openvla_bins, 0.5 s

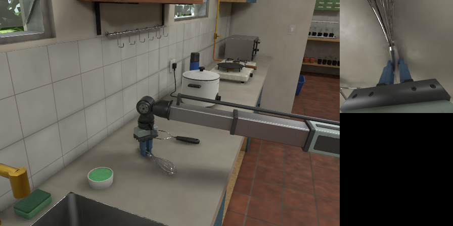R -105 171 1175, -4 92 38, -81 20 -55, 19. Camera 627, 3 -92 -38

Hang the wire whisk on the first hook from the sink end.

132 75 116 103 114 143 0
